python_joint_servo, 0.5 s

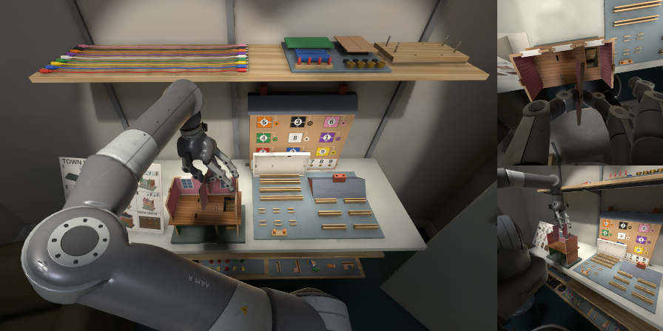R joints -70 61 -93 100 21 107 53, 558 114 325, -5 -7 -100, -46 -88 9, 0, tips 0 -13 175, 30 94 176, 0 10 178, -30 94 177. Torso joints 777. Base. Camera 18 133 889, 68 -21 -70, -30 -96 0
arm.servo_j([-1.215, 1.059, -1.628, 1.737, 0.373, 1.876, 0.931])
arm.gripper.move(0.000)
arm.move_thumb(0.000, -0.013, 0.175)
arm.move_index(0.030, 0.094, 0.176)
arm.move_middle(0.000, 0.010, 0.178)
arm.move_ring(-0.030, 0.094, 0.177)
torso.move(0.777)
base.move(0.000, 0.000, 0.000)

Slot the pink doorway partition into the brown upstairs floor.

arm.servo_j([-1.253, 1.169, -1.523, 1.710, 0.531, 1.765, 0.912])
arm.move_thumb(0.000, 0.008, 0.164)
arm.move_middle(0.000, -0.024, 0.157)
